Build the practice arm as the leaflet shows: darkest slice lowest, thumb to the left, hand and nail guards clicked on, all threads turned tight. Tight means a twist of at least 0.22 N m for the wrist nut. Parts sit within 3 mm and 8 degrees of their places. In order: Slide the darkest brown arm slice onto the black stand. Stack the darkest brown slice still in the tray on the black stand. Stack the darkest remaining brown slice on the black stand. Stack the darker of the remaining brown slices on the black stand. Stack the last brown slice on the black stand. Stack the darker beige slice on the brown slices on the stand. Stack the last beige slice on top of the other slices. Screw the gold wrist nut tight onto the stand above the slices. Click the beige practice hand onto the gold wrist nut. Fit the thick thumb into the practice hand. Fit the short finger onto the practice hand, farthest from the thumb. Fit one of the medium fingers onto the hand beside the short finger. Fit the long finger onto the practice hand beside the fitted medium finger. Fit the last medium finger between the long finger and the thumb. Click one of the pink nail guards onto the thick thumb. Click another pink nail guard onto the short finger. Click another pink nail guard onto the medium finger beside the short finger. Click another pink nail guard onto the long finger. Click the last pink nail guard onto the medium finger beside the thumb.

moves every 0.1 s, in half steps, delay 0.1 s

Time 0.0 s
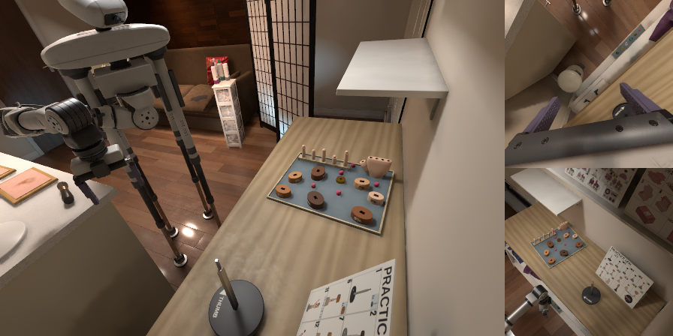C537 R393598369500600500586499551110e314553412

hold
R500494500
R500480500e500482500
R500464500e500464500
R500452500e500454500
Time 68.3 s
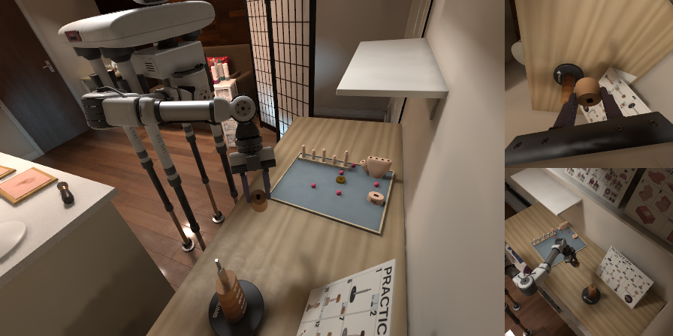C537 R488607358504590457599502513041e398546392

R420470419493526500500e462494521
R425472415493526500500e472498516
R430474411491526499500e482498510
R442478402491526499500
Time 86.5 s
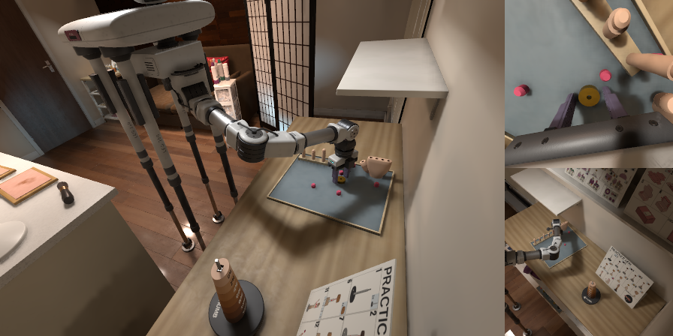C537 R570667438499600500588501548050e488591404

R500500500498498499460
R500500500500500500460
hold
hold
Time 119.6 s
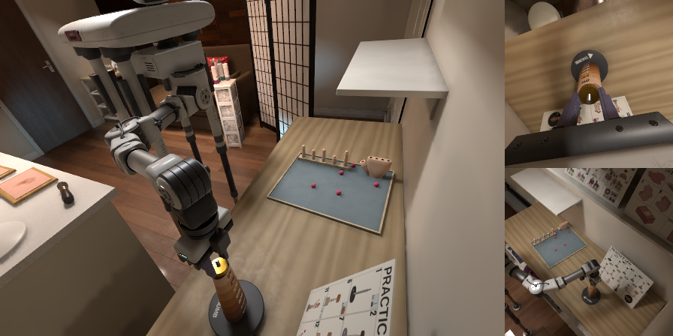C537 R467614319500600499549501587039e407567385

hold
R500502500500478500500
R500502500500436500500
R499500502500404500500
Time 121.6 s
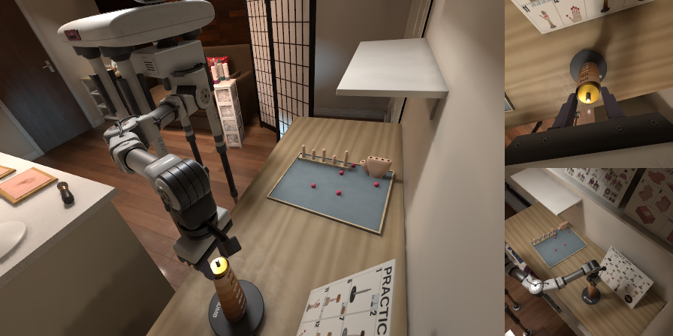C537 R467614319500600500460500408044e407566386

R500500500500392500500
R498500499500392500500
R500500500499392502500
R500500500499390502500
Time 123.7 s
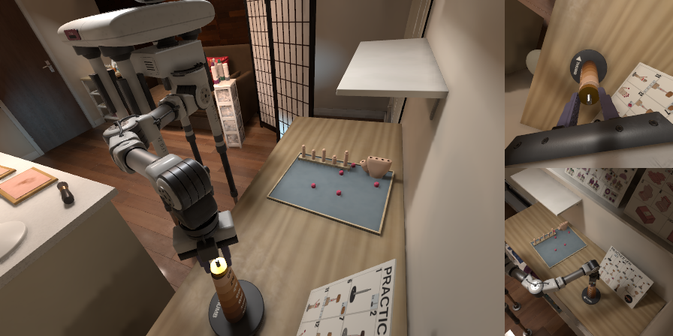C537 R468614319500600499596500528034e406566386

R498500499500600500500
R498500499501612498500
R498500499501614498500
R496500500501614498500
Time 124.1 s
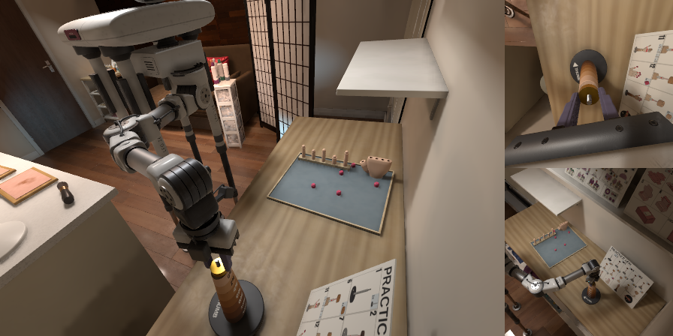C537 R468614319500600499595500468034e407565386

R496500500501614498500
R496500500501614498500e496506502
R496500500500614500500
R495500501500614500500
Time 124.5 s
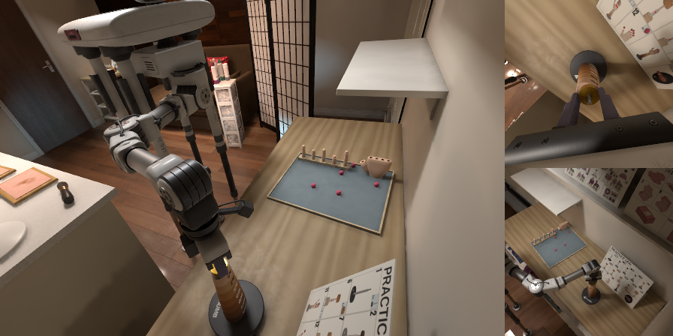C537 R468614319500600500542500409035e407566385

R495500501500614500500
R495500501500616500500
R495500501500616500500
R493500503501614498500e495506501
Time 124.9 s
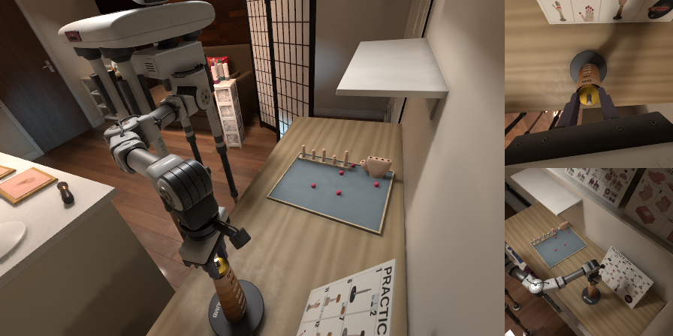C537 R468614318500600499462499407035e407566385

R495500504501614498500
R495500504503614499500
R496500502503614499500
R495500504503614499500
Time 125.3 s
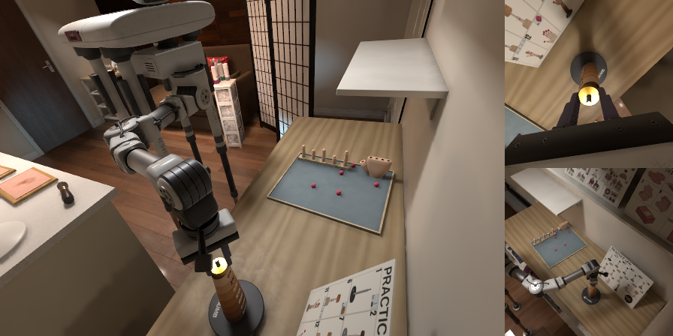C537 R468614318500600498407499464035e407566386

R497498505501614498500
R497498505502616497500
R498498503502616497500e501508498
R500498504502616497500
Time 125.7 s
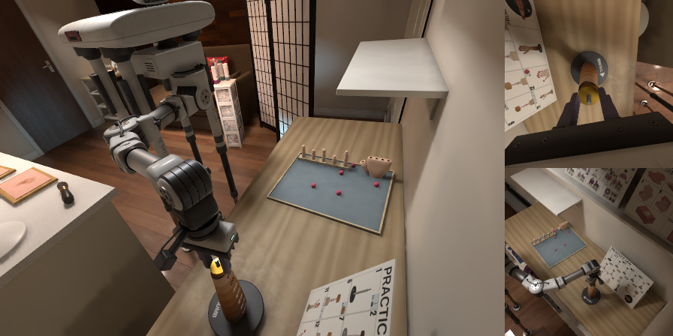C537 R467614318500600499409500542035e407566386

R501498503501614498500
R501498503501616498500
R502498504501616498500
R502498504499616497500
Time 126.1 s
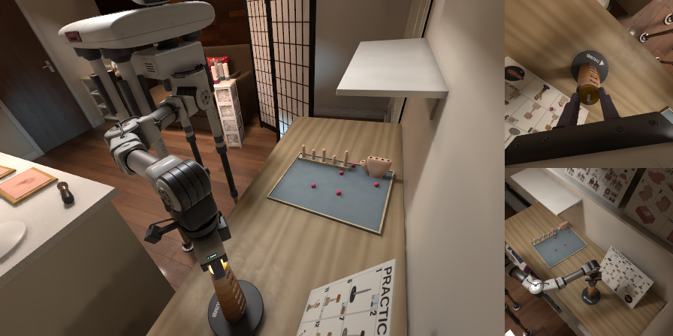C537 R467614318499600499468501595035e407567385

R502498504499592497500
R501498503501550498500
hold
hold
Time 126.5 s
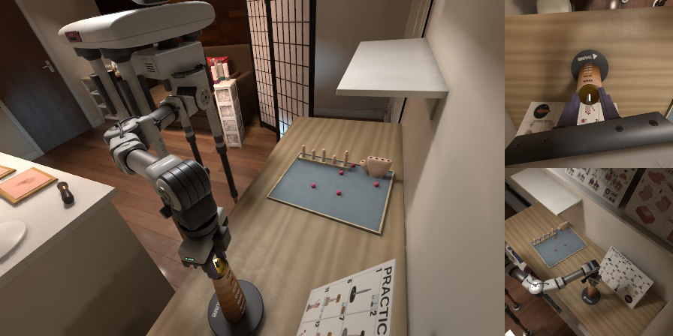C537 R467614319500600499526501597035e407567386

R502498501500506500512
hold
hold
hold
hold
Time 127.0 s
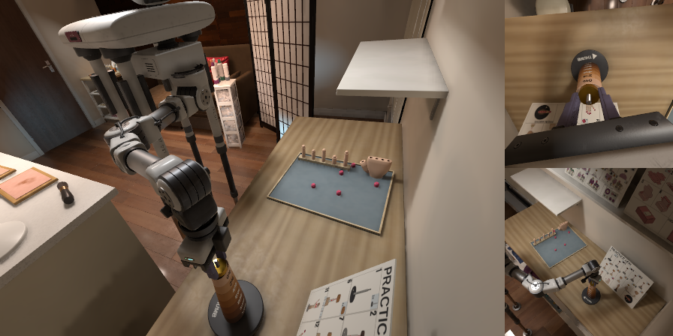C537 R467614319500600499527501596042e407567386

hold
hold
hold
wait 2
R499502502
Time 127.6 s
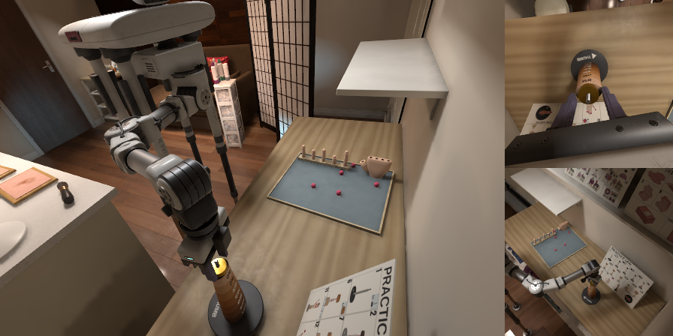C537 R467614319500600499529501596047e407566385

hold
hold
hold
R502470501501498498500
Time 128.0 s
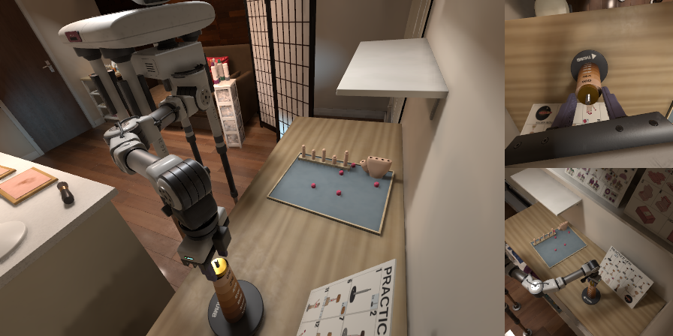C537 R467614319500600499529501596047e407567386

R502440501501494498500
R507434504498482499500
R511452509497468498497
R520470517498460496500e497496501
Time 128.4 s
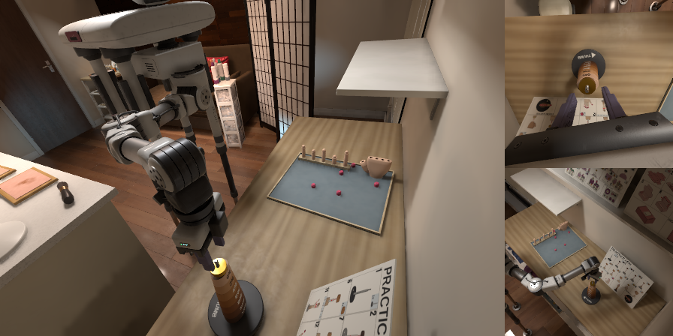C537 R468604320501600499520501598047e407562386

R526482523498460496500
R532492528497460498500
R534498529495460497500
R534504529495460497500
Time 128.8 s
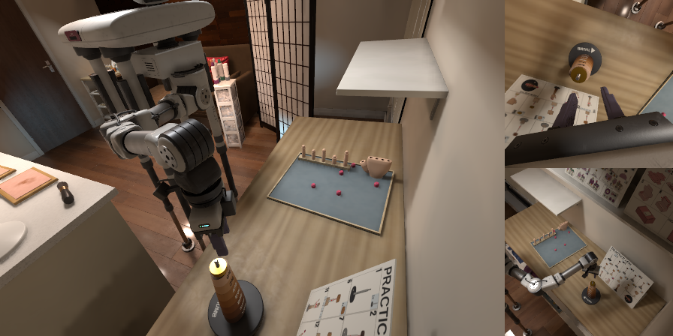C537 R474600324504600497491504600044e407561386

R534508529497460498500
R535510528497460498500
R535512528495460497500
R534512529495462497500
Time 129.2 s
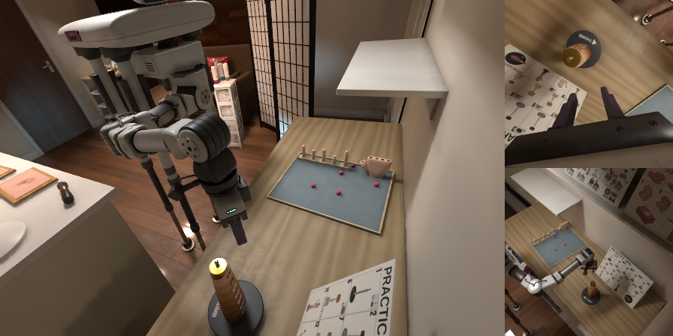C537 R481602330507600495463507592044e406563386

R532512528495462497500
R533514527494460499500
R533514527494460499500
R534514529494460499500
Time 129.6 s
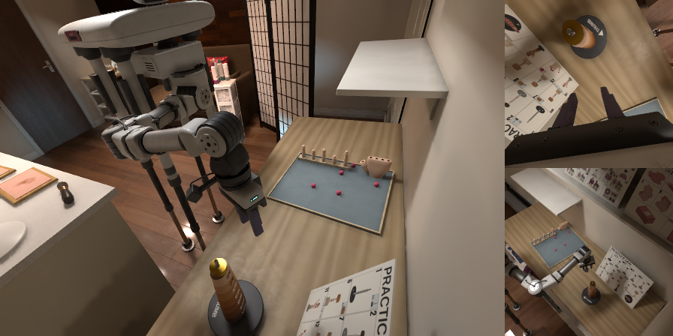C537 R488605336510599493438512578044e406565386

R532514528494460499500
R532516528492460498500
R533516527491462499500
R533514527491462499500
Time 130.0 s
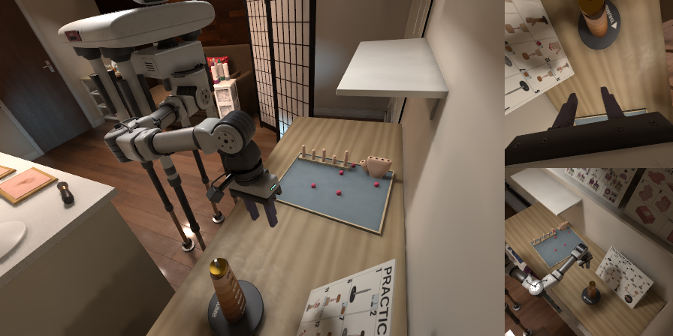C537 R495608342514599491419516556044e407567386

R533514527493460500500
R532516528493460500500
R532516528491462499500
R532514528491462499500
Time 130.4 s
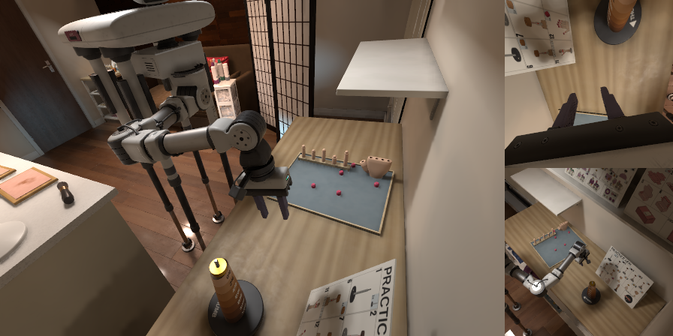C537 R502611348516598490406519529044e408569385

R533514527490460501500
R533514527490460501500
R533516527490462501500
R532514528490462501500
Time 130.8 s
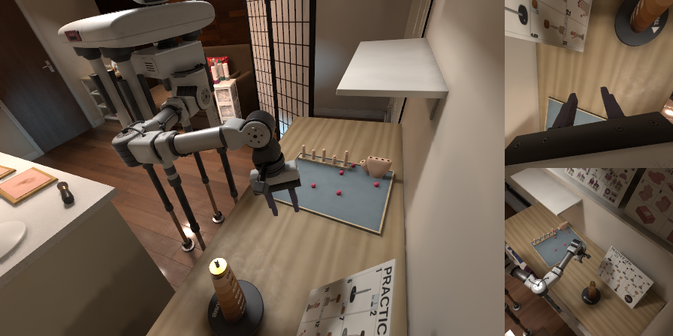C537 R508614354519597488402519500044e411571384

R532514528488462500500
R532514528488462500500
R533516527488462500500e518516497
R533514527489460503500
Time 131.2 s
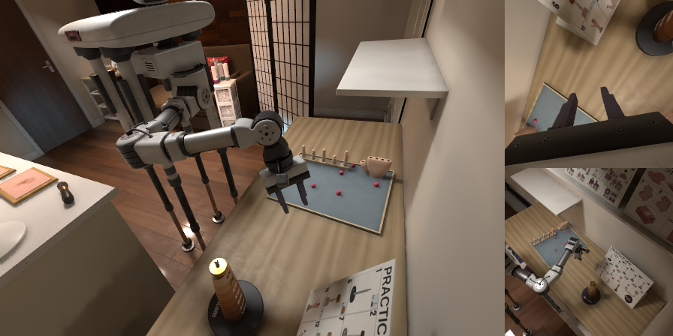C537 R515617360522596485406518472044e413572384

R533514527489460503500
R532514528487462502500
R532514528487462502500
R532514528487462502500
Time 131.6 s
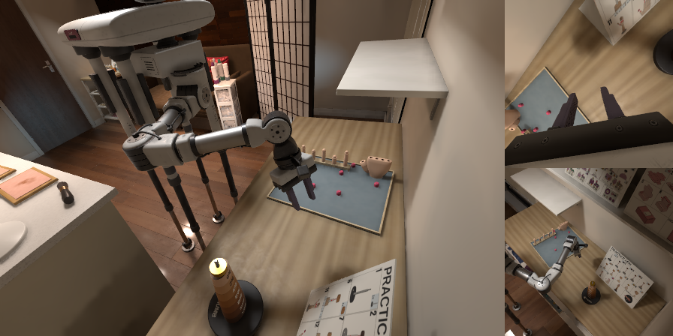C537 R522620366525595484418512445044e417574383

R533514527487462502500
R532514528487462502500
R532512528486464503500
R533512527485464502500
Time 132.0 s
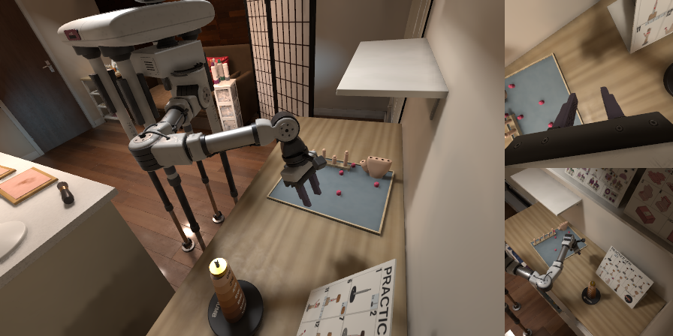C537 R529623371528594483436505423044e421574382

R535512528485462502500
R532512528486462503500
R532512528486462503500
R534512529486464503500
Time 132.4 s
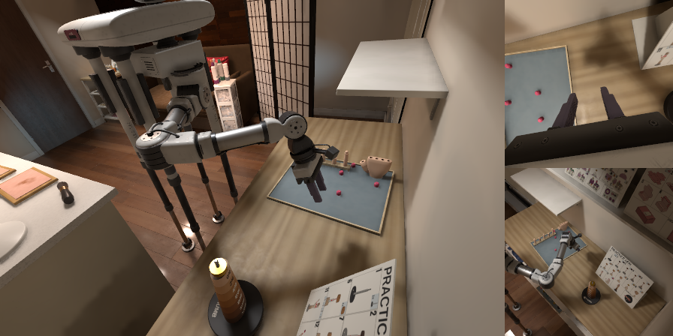C537 R536626377531593481459494409044e427573382

R534512529485464502500
R533512527484464504500
R532512528484464504500
R534510529484464504500
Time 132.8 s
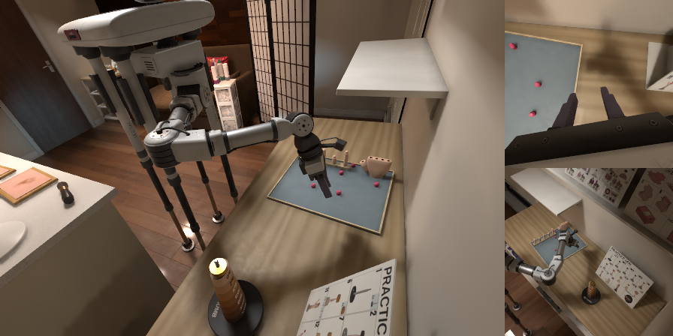C537 R543628383534592479485483403044e433572382

R534510529484464504500
R533510527484464504500
R533510527484464504500
R534510529483464506500
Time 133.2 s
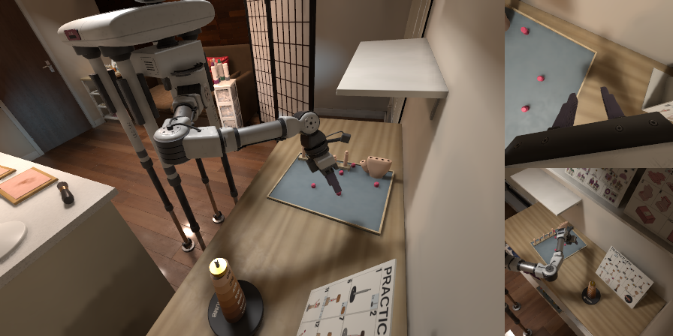C537 R550631389537590477511471405044e439571382

R534510529483464506500
R534510529483464506500
R532510528481464505500
R532508528481464505500
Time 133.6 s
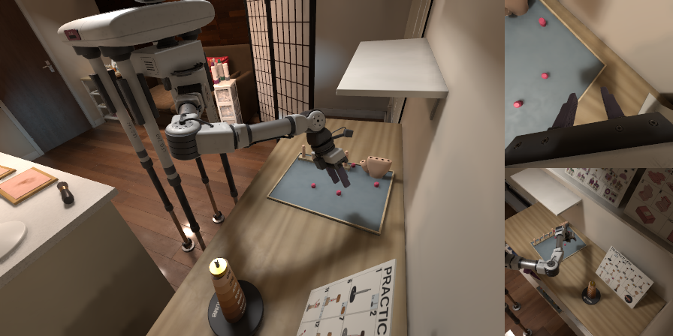C537 R557633395539589475537460416044e447569383

R534508529481466505500
R534508529481466505500
R534508529483466506500
R535508528481466508500
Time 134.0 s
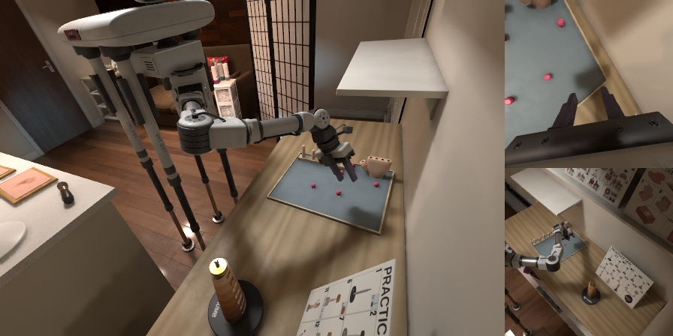C537 R564635401542587474558452434044e455567385

R534508529480466507500
R534508529480466507500
R534506529480466507500
R534506529480466507500
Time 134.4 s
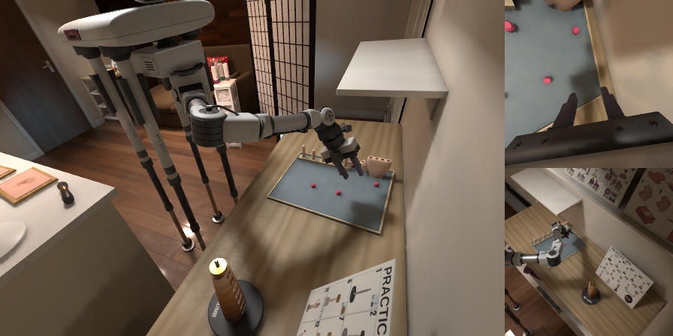C537 R571636407545585472574447458044e464564387

R534506529480466507500
R534506529479466508500
R534504529477466507500
R534504529478468506500
